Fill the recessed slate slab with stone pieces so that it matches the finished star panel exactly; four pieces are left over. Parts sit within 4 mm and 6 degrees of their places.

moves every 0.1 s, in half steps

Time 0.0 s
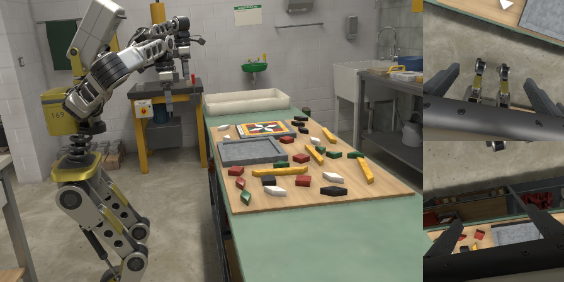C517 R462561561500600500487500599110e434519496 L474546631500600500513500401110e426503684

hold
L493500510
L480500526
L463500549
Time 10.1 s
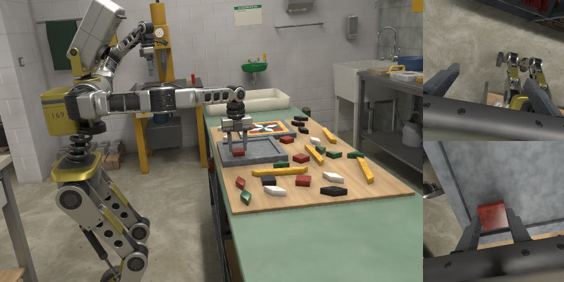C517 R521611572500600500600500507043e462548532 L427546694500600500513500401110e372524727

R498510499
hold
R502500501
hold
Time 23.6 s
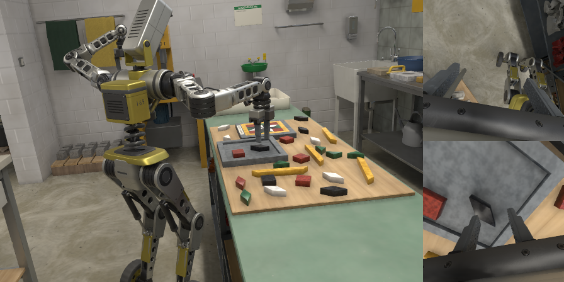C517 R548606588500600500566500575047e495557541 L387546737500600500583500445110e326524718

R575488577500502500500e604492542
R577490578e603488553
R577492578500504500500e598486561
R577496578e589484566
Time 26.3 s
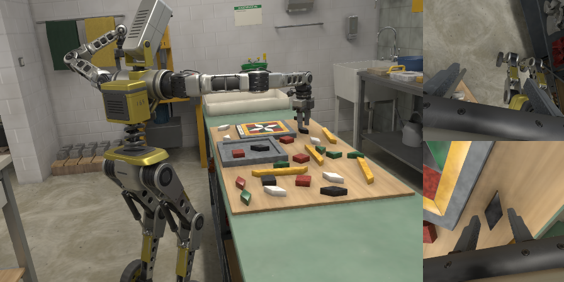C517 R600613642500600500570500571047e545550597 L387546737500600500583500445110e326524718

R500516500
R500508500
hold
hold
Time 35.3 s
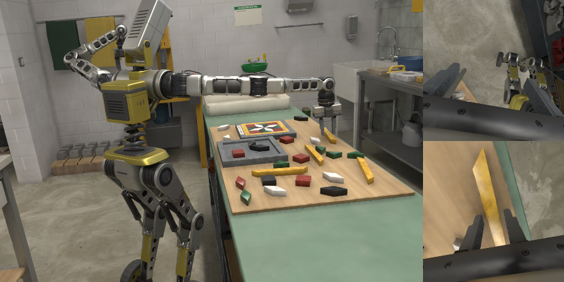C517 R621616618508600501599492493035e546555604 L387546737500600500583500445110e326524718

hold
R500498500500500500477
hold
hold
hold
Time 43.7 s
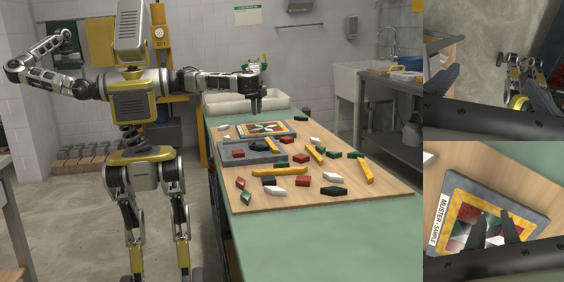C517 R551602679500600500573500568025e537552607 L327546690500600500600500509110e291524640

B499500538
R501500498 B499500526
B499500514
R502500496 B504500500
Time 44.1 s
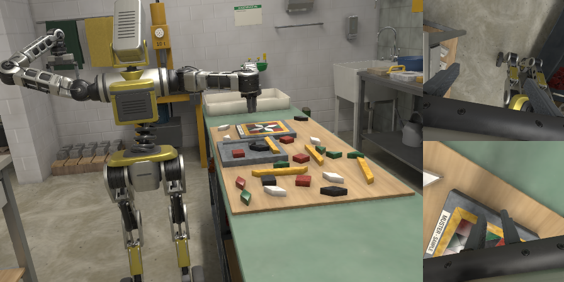C517 R547602687500600500568500573025e538552616 L323546684500600500599500515110e291524628

R501500498 B517500483
B533499467
R500502504 B544498457
R501502503 L501502507 B546498455
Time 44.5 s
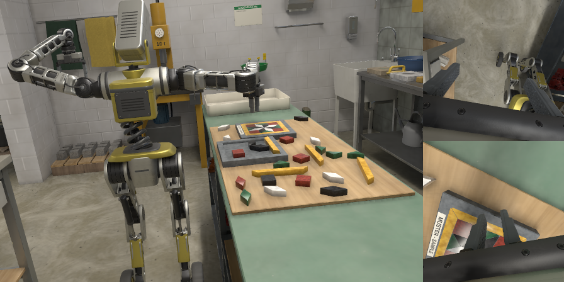C517 R551602688500600500575500566025e535552618 L328546708500600500600500505110e290524651

B538499463
B522500478
hold
R499498497 L498498490
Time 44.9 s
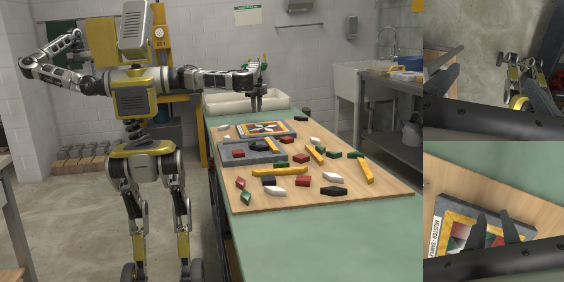C517 R553602689500600500579500562025e533552620 L331546721500600500600500500110e291524671

hold
L499500502
hold
hold
hold
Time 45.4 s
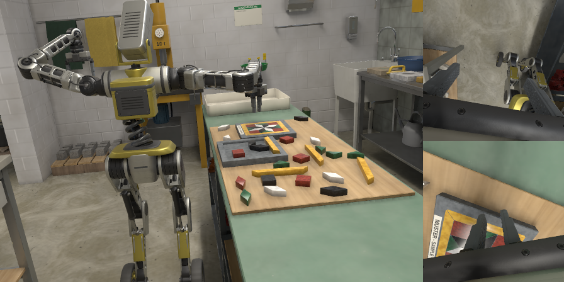C517 R553602689500600500579500562025e533552620 L331546720500600500600500500110e291524670

R521502503500502500500
R546504505500504500522
R574508507500504500500
R595512508500504500500e525500542
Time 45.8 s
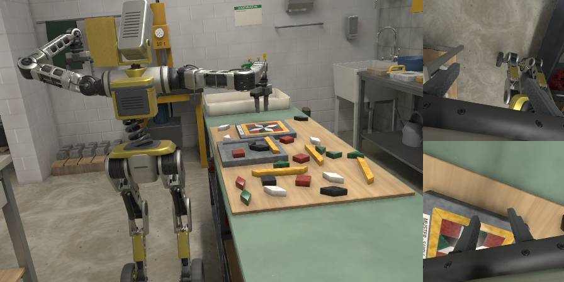C517 R562603690500600500580500560047e535551623 L331546720500600500600500500110e291524670

R608512509500504500500e529504552
R609512511501504498500e529500557
R609510511501506498500e530496566
R608512509e530496575
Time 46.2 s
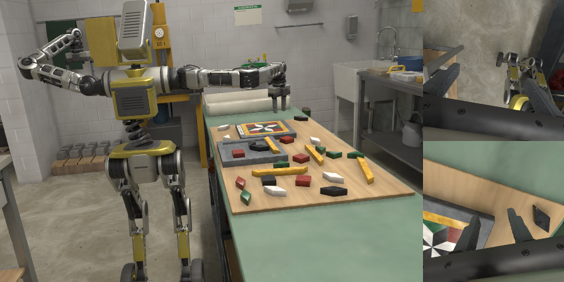C517 R585606692499600500582500557047e541552635 L331546720500600500600500500110e291524670

R603510509501504498500e526496579
R596510510501504498500e522496589
R582508508499504497500e516496591
R565506507499504497500
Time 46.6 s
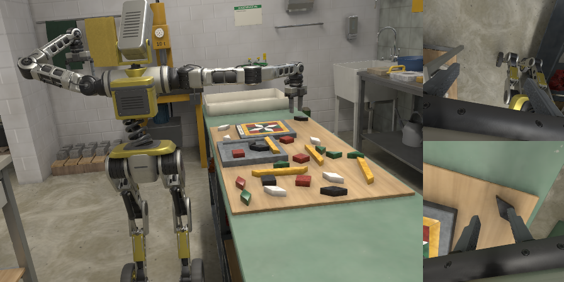C517 R605608694499600500584501555047e546551654 L331546720500600500600500500110e291524670

R541504505
hold
R504500500
hold
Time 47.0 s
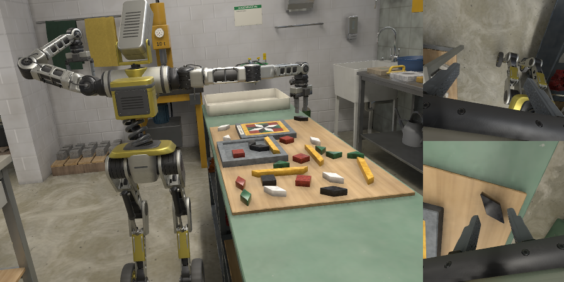C517 R610608694500600500584500554047e546550662 L331546720500600500600500500110e291524670

hold
R499510502
R500526500
R500534500
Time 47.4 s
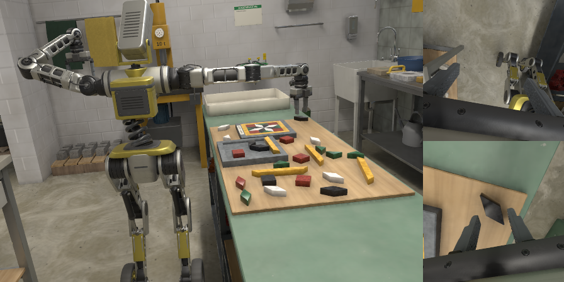C517 R610611694500600500584500554047e546550662 L331546720500600500600500500110e291524670

R500532500
R499520502
R500510500
hold
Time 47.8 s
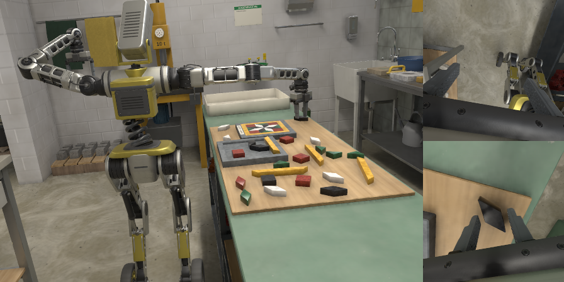C517 R610615695500600500584500554047e546551663 L331546720500600500600500500110e291524670

hold
R498500499500500500473
hold
R500500500
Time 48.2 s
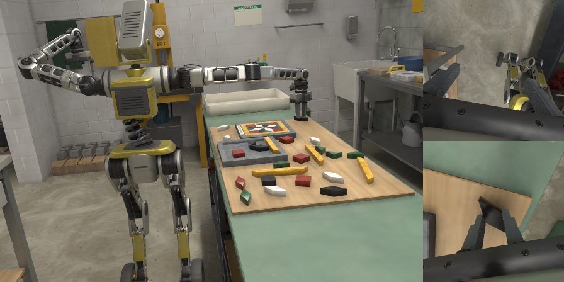C517 R610616694500600500584500554030e546551663 L331546720500600500600500500110e291524670

hold
hold
R500492500
R500482500
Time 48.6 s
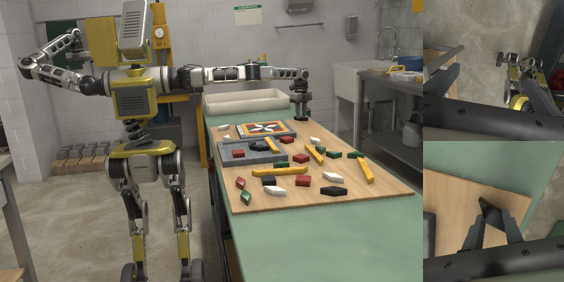C517 R610615695500600500584500554030e546551663 L331546720500600500600500500110e291524670

R500466500
R500452500
R486446502500498500500
R467446505500496500500
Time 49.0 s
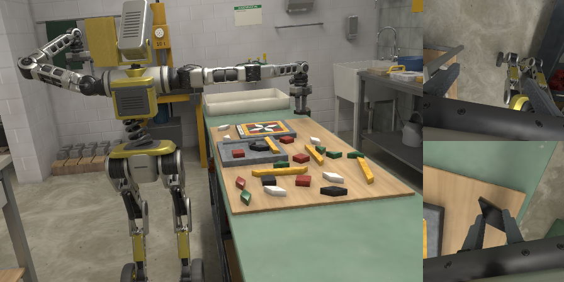C517 R610608695500600500584500554030e546550660 L331546720500600500600500500110e291524670

R468460503500496500500
R484482502
R497498503
hold
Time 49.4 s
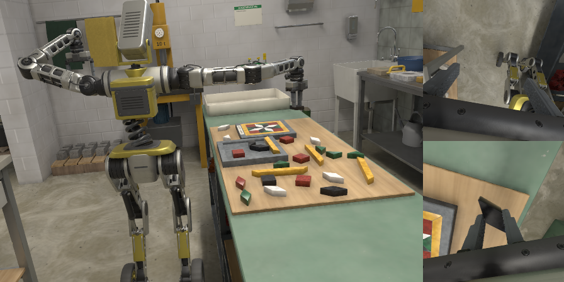C517 R605601695500600500583500556030e546550654 L331546720500600500600500500110e291524670

hold
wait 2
R498500499
hold
hold
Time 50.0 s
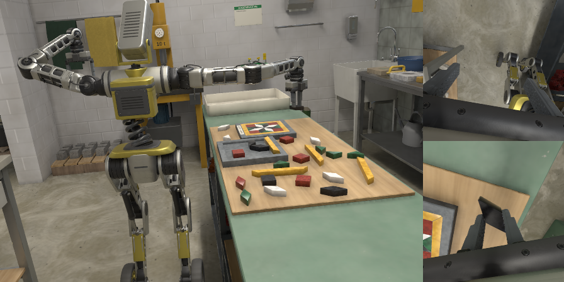C517 R605601695500600500583500556030e546550654 L331546720500600500600500500110e291524670

hold
B499500500
B494500501
B486500503
B477500506
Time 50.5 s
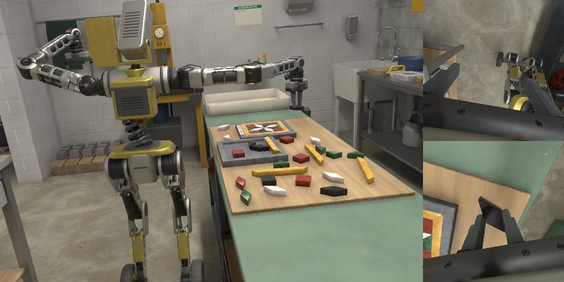C517 R605601694500600500583500556030e546550652 L331546719500600500600500500110e291524667

B468500508
B459500510
B451499511
B445499513
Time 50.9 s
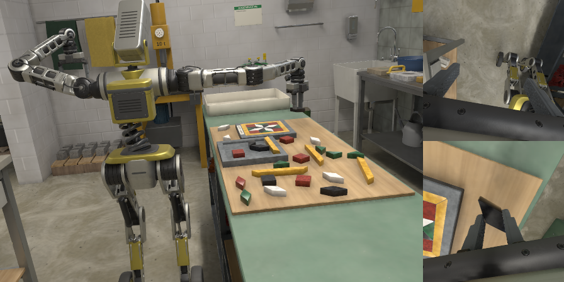C517 R603601682500600500581500558030e546550639 L329546698500600500600500503110e290524647

B440499514
B435499515
B432499516
B430499516
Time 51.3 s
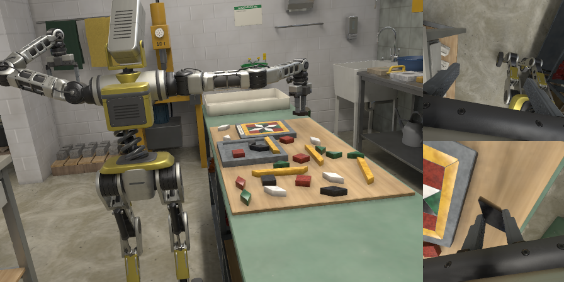C517 R603601666500600500579500561030e547550618 L328546671500600500600500507110e291524614

B429499516
B430499516
B432499516
B435499516
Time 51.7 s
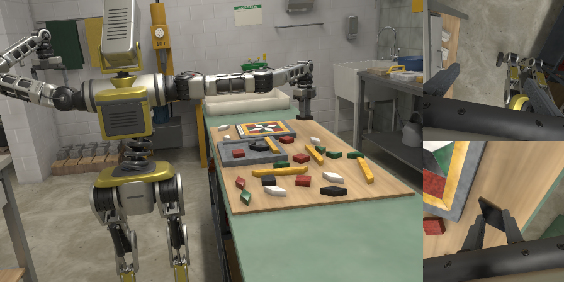C517 R602601642500600500576500565030e549550594 L328546633500600500599500512110e294524578

B439499515
B445499513
B452500511
B459500510
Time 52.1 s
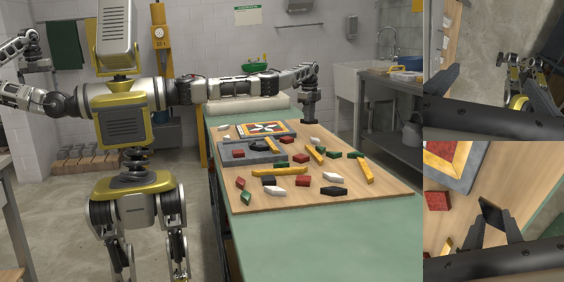C517 R603601627500600500573500568030e551550575 L329546608500600500599500516110e297524550

B466500508
B475500506
B485500503
hold
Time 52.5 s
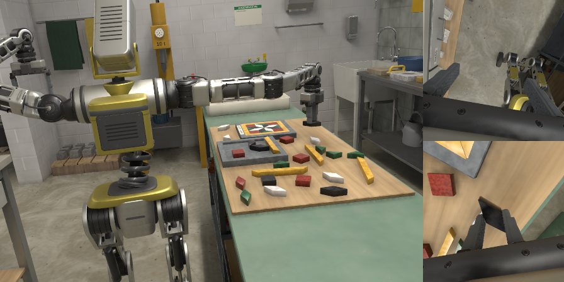C517 R603601618500600500572500570030e553550566 L330546592500600501598500518110e299524536

B499500490
B500500473
R502500496 B500500455
L502500501 B500500443
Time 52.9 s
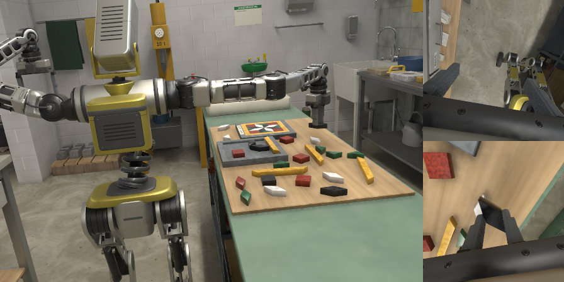C517 R609601605500600500576500565030e554550557 L334546599500600500599500511110e299524545

R501500498 L501500503 B499500437
B499500438
B500500446
B500500459
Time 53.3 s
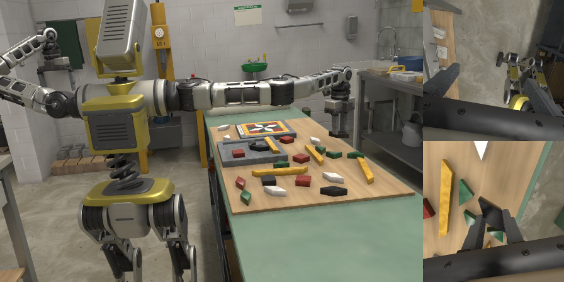C517 R618601570500600500587500550030e556550534 L346546614500600500600500493110e303524567

B500500477
R499498502
R500498504 L499500497
L498500499
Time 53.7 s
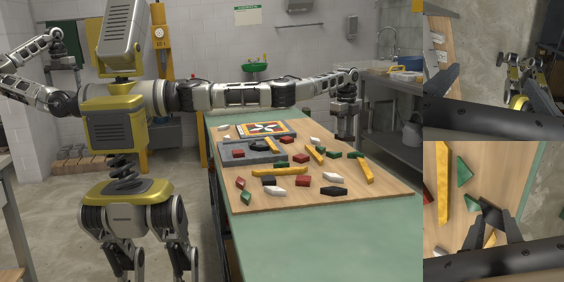C517 R619601563500600500589500546030e555550529 L349546617500600500599500489110e304524572

R500500500
hold
hold
hold
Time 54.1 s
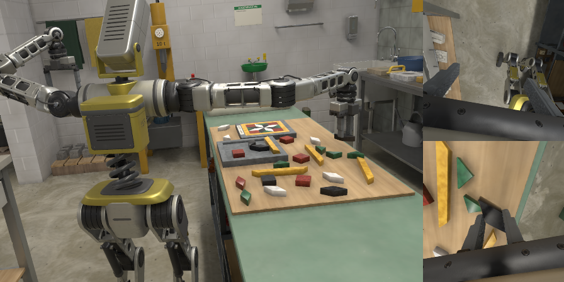C517 R619601564500600500589500546030e555550529 L349546617500600500599500489110e304524572

R482500505500496500500
R459500512500494500500
R430502519500490500500
R410502525500490500500
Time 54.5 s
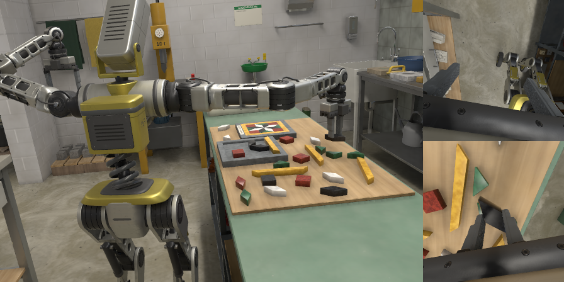C517 R608601567501600500586499551030e553550522 L349546617500600500599500489110e304524572

R400502528501490503500e478508446
R397502529501490503500e480512456
R399504529499490502500
R399504529499488502500
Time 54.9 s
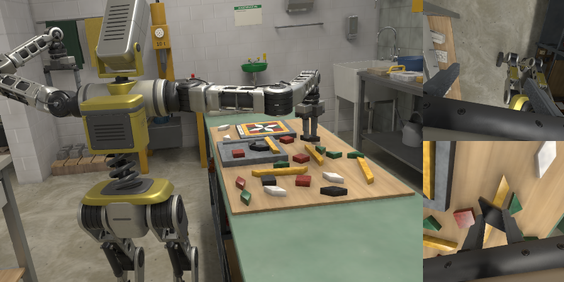C517 R587602573501600500582500557030e549552512 L349546617500600500599500489110e304524572

R399504529501488503500
R399502529501490503500e493502486
R399502529499490502500e497506497
R399502529500490500500e500506500
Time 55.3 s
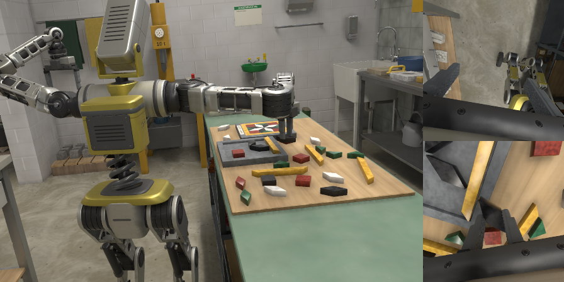C517 R565603578500600500577500564030e548552508 L349546617500600500599500489110e304524572

R399502529500490500500e505500509
R399506529499488502500e510500517
R399504529499488502500e514500524
R401502530501490503500
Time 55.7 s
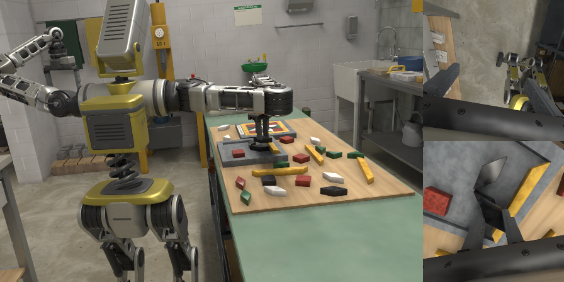C517 R544603584500600500572500570030e549552512 L349546617500600500599500489110e304524572

R401502530502490501500
R404504529500490500500
R422504522499490502500
R445502515499492502500
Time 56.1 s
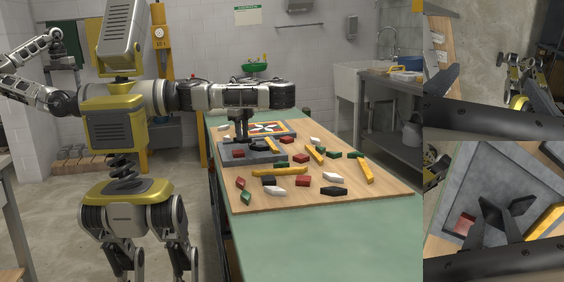C517 R525604590500600500566500575030e554550522 L349546617500600500599500489110e304524572

R473500507
R490498502500498500500
hold
R500500500
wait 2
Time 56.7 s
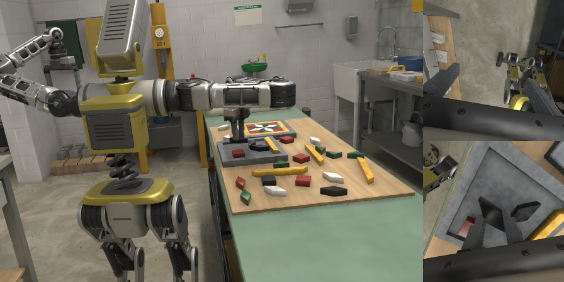C517 R523604590500600500565500576030e555550525 L349546617500600500599500489110e304524572

R502500501
hold
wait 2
R499502502
R500506500
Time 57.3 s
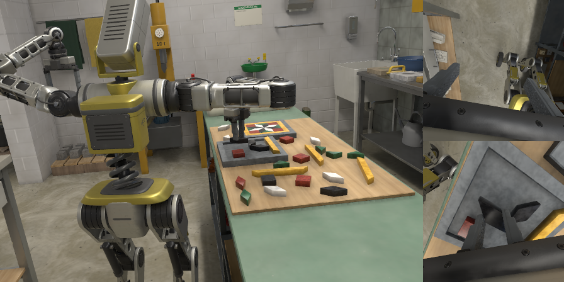C517 R523604590500600500565500576030e555550525 L349546617500600500599500489110e304524572

R500510500
R500512500
R500512500
R500510500
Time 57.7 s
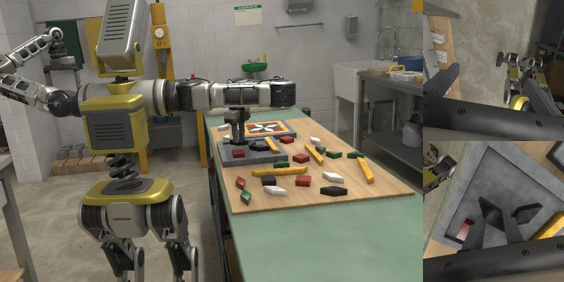C517 R523607590500600500565500576030e555550526 L349546617500600500599500489110e304524572

R500510500
R500510500
R500512500
R500512500
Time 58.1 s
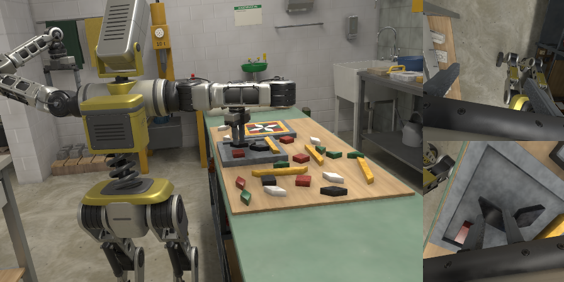C517 R523609590500600500565500576030e555550526 L349546617500600500599500489110e304524572

R500510500
R502510501
R500510500
R500506500
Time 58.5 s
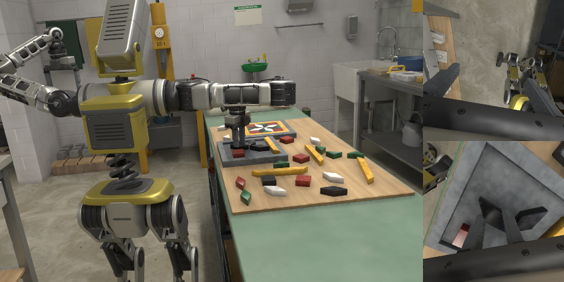C517 R523612590500600500565500576030e555550526 L349546617500600500599500489110e304524572

hold
hold
R500500500500500500510
R500500500500500500505
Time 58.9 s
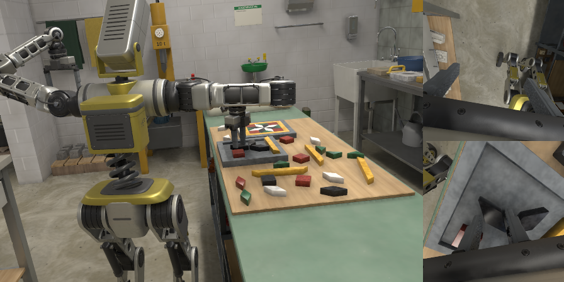C517 R523612590500600500565500576040e555550526 L349546617500600500599500489110e304524572

hold
hold
hold
R500490500
R500476500
